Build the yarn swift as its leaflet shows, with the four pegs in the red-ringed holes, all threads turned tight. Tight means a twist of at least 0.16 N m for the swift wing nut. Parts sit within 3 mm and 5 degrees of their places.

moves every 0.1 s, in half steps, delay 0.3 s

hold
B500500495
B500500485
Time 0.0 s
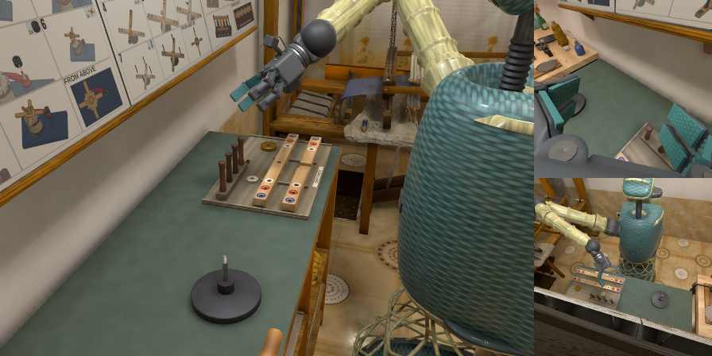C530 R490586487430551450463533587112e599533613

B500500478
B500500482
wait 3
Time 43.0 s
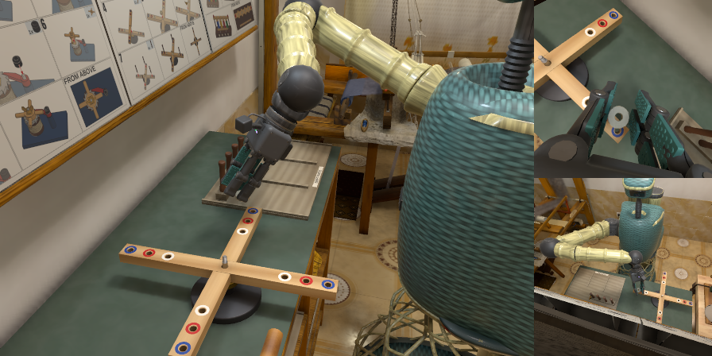C530 R487615441449584484470499595029e522553570

R484502385498472500500e454514417
R486506407498478500500e465514431
R489510433498484502500e475516452
R494508467e486514478
R498502490498498500500e495508497
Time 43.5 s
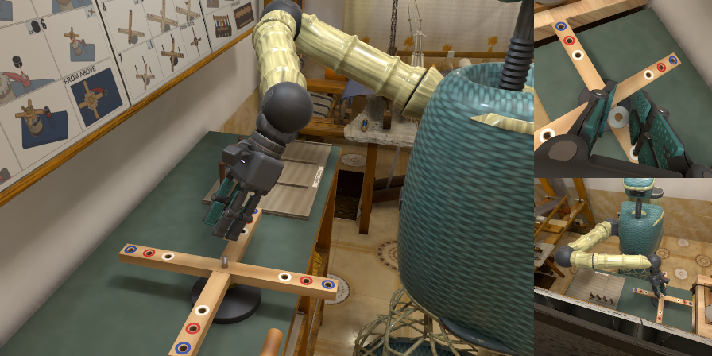C530 R483616410454584472447499585029e509555547

Re501500504
hold
R500504500
R498514502
R498522502
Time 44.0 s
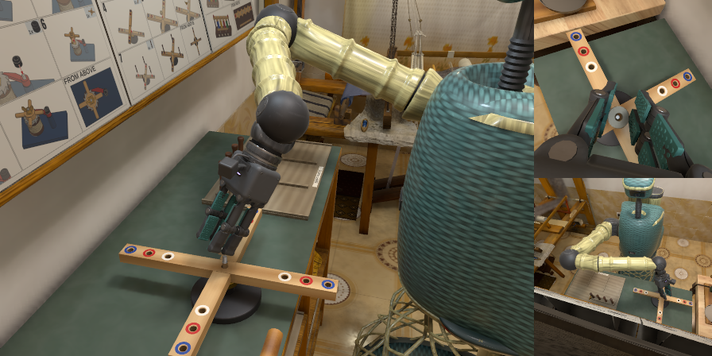C530 R483616406455584470444500583029e507556544

R500524502
R500522500
R500518500
R500518500
R500518500
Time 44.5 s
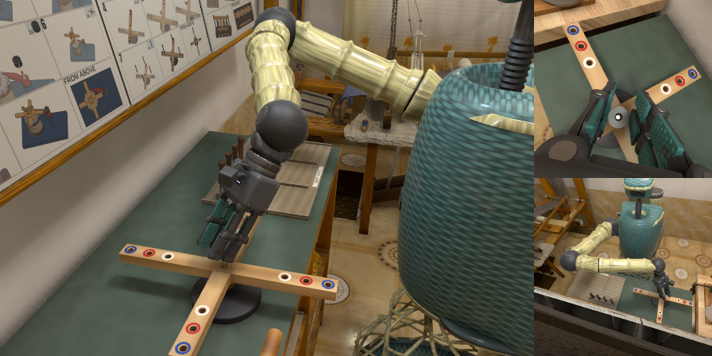C530 R482622406455584470444500583029e506558544

R500516500
R500510500
hold
hold
R500500500500500500510
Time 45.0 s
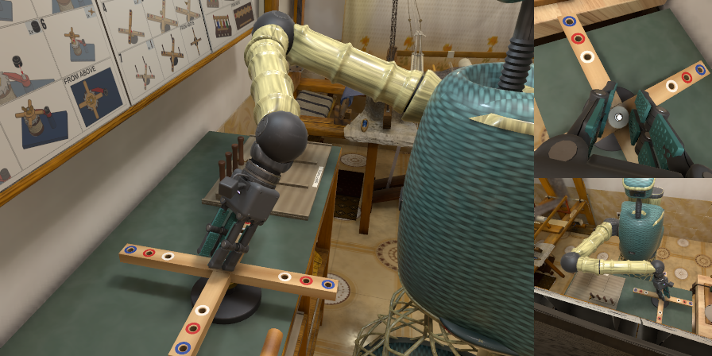C530 R482626406455584470444500583029e506561544

hold
hold
hold
R500494500
R500472500
R500446502
